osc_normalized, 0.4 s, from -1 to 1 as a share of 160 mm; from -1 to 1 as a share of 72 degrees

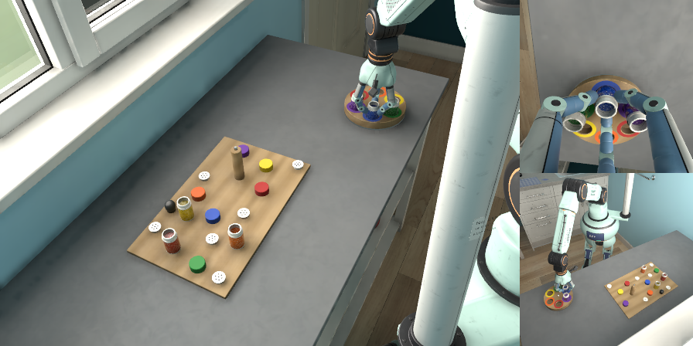R 570 -52 58, 1 -1 -100, 90 43 0, 27, tips 0 -22 146, 19 10 146, -18 11 146. Base. Camera -308 482 854, 68 -16 -72, -29 -96 -6

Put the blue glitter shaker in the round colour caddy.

[0.000, 0.000, 0.000, 0.000, 0.000, 0.000, 0.61, 0.000, -0.076, 0.028, 0.100, 0.050, 0.042, -0.088, 0.051, 0.038, 0.000, 0.000, 0.000]
